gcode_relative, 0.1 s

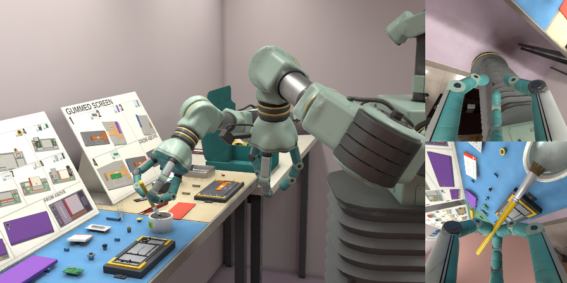R 647 146 108, 44 58 -69, -90 34 -28, 4, tips 0 -14 132, 6 6 130, -6 5 131. L 380 216 165, 0 -26 -97, 68 -71 19, 30, tips 0 23 147, 20 -12 146, -20 -11 146. Camera 416 1206 458, 8 -98 -20, -100 -8 -1

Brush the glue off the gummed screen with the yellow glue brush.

T1 G91 G1 X-3.0 Y-7.8 Z4.6 A-0.1 B1.1 C0.5 S0.0
T2 G91 G1 X0.0 Y0.0 Z0.0 A0.0 B0.0 C0.0 S29.8
